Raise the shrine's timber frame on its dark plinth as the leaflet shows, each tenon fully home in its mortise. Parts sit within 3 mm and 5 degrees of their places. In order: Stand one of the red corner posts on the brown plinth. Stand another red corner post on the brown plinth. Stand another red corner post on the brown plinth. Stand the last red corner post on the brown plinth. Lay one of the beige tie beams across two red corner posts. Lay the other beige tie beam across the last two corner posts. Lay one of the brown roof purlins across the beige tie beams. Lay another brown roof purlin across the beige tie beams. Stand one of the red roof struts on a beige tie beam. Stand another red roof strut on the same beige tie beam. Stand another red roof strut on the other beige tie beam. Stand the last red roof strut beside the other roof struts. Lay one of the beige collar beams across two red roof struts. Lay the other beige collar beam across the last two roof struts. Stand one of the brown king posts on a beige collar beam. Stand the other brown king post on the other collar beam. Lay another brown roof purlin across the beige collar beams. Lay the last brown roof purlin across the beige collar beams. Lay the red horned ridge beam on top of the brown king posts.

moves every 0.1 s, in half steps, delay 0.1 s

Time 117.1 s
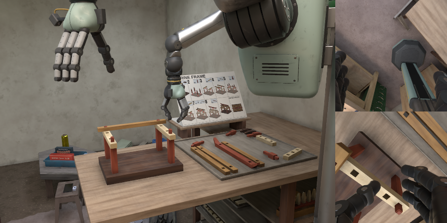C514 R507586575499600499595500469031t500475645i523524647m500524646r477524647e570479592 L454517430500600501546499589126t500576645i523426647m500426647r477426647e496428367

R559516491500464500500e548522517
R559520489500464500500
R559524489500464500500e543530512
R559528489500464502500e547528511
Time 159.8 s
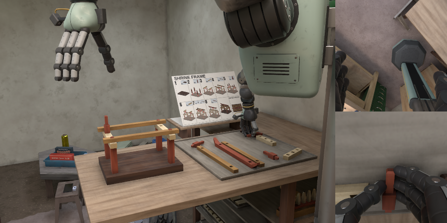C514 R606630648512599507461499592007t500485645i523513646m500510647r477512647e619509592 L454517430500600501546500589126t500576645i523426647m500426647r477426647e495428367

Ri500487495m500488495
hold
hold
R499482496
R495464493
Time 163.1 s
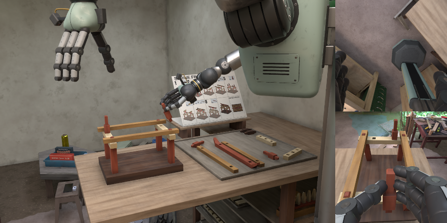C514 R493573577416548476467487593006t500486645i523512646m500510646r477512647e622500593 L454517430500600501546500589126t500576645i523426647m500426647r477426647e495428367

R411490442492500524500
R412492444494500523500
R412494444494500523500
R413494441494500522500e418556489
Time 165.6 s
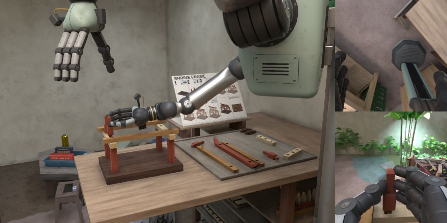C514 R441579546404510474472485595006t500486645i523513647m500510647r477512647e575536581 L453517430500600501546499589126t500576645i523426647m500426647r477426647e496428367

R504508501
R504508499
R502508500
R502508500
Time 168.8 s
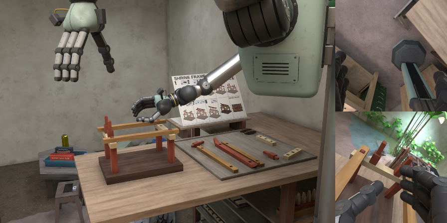C514 R469577566409534474458433562024t500479644i523521646m500521646r477520646e599513594 L454517430500600501546499589126t500576645i523426647m500426647r477426647e495428367

R558500546562472492500t500498501i500501500m500501501r500501500
R555502544560470493500i500501501m500500501r500501501
R553504545559466491500r500502501
R551502543559464491500
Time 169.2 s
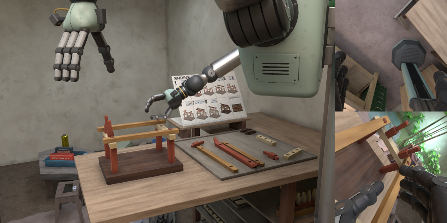C514 R481579576418551475445418515024t500479645i523521647m500521647r477520647e607504595 L454517430500600501546499589126t500576645i523426647m500426647r477426647e495428367

R550502539557462491500t500499500
R550506539555458489500
R550506539553456490500e505472503
R548506538551454490500
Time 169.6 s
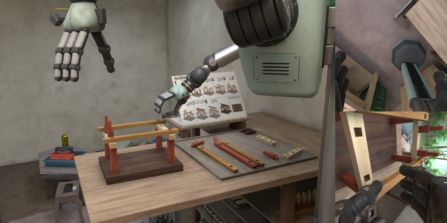C514 R492581585429567476443426463025t500478645i523521647m500520647r477520647e611498595 L454517430500600501546500589126t500576645i523426647m500426647r477426647e496428367

R546508540549452491500
R548510540547452489500
R548512538544450487500
R548512540542446488500
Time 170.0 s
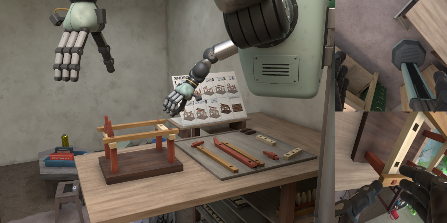C514 R503583594443580480460451422025t500478645i523521647m500520647r477520647e612495596 L454517430500600501546500589126t500576645i523426647m500426647r477426647e496428367

R548514540540444488500
R548518540538442487500
R550522539534442487500
R551524541532440486500
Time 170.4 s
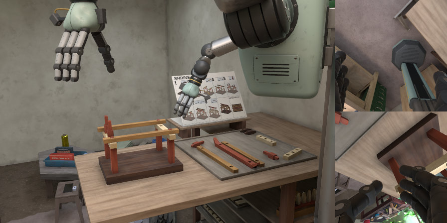C514 R514588604459589483496479402025t500478645i523521647m500520647r477520647e610493596 L454517430500600501546500589126t500576645i523426647m500426647r477426647e496428367

R551530541530440484500
R551538541528438485500
R550544539524440485500e462496503
R546548536520446486500
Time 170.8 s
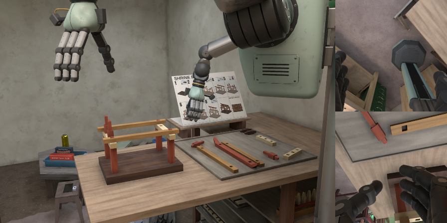C514 R526597613476596487539497408025t500478645i523521647m500520647r477520647e604493597 L454517430500600501546500589126t500576645i523426647m500426647r477426647e496428367

R541550533516452487500
R535552526512460490500
R528548521509468492500
R521546516507478493500
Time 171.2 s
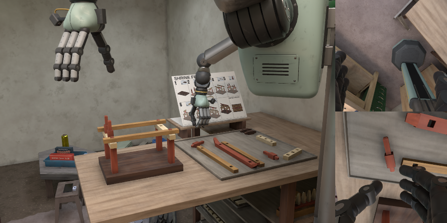C514 R533609620488599490566501425025t500478645i523521647m500520647r477520647e597495597 L454517430500600501546500589126t500576645i523426647m500426647r477426647e496428367

R516542509503488495500
R511536506e485528497
R507524503
hold
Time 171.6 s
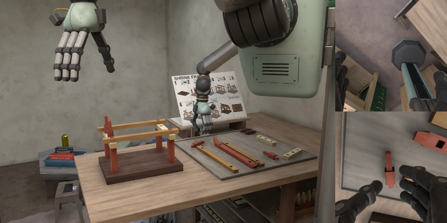C514 R536616622491599491570500429025t500478645i523521647m500520647r477520647e593499596 L454517430500600501546500589126t500576645i523426647m500426647r477426647e496428367

hold
hold
hold
R502514500500498502500
R502528502
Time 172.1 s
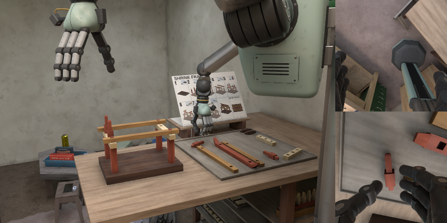C514 R535617622490599491570501429025t500478645i523521647m500520647r477520647e593501596 L454517430500600501546499589126t500576645i523426647m500426647r477426647e496428367

R502536500498500502500
R500538500
R502534500
R502526498
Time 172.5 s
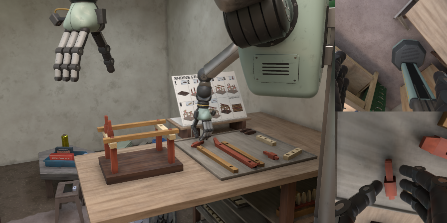C514 R536626623489599490570501429025t500478645i523521647m500520647r477520647e589506595 L454517430500600501546500589126t500576645i523426647m500426647r477426647e496428367

R502518498
R502512498
hold
hold
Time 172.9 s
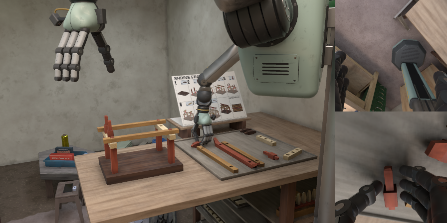C514 R536630623489599490570501429025t500478645i523521647m500520647r477520647e588508595 L454517430500600501546500589126t500576645i523426647m500426647r477426647e496428367

R502498498t500501500i500497500m500498500r500498500
Rt500504500i500494500m500495500r500494500
Ri500494500m500495500
Rt500504501i500494500m500495500r500494500
Rt500504501i500494500m500495500r500494500
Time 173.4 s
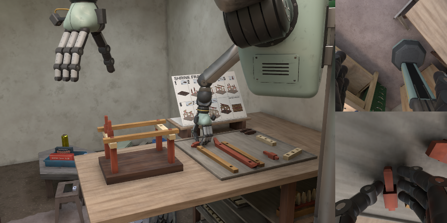C514 R536630623489599490570501429017t500481645i523516647m500516647r477516647e588508595 L454517430500600501546500589126t500576645i523426647m500426647r477426647e496428367

Rt500505500i500494500m500495500r500494500
Rt500503500i500494500m500495500r500494500
Rt500501499i500499499m500495500r500499499
R500498498m500495500
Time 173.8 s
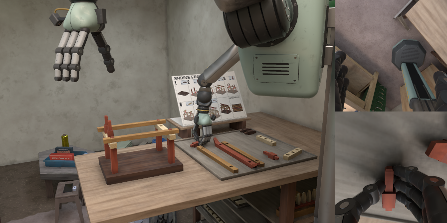C514 R536630623489599490570501429010t500482646i523511648m500510647r477512648e588508595 L454517430500600501546500589126t500576645i523426647m500426647r477426647e496428367

Rm500494500
Rt500507498i500495499m500498499r500495499
Rt500516494i500490497m500494497r500490497
Rt500524489i500487495m500490494r500487495
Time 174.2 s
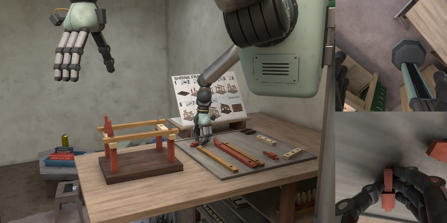C514 R536630623489599490570501429009t500482645i523511647m500508648r477512647e588508595 L454517430500600501546500589126t500576645i523426647m500426647r477426647e496428367

Rt500525488i500487494m500488494r500486494
hold
hold
R502482498
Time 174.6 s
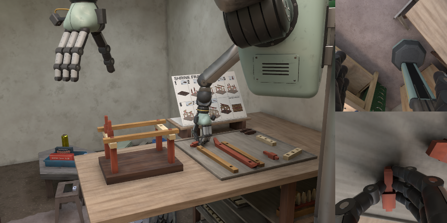C514 R536630623489599490570501429006t500484645i523509646m500508647r477511647e588508595 L454517430500600501546500589126t500576645i523426647m500426647r477426647e496428367

R502466498
R497458496498506502500
R499458494495516505500
R497456493493526507500
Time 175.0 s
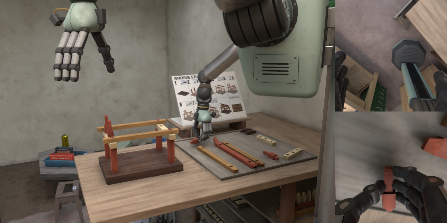C514 R535623623487599490568501426006t500484645i523509646m500508647r477511647e593503596 L454517430500600501546500589126t500576645i523426647m500426647r477426647e496428367

R497456493491534508500
R492452491487542509500
R492448489484550511500
R490446488478556514500
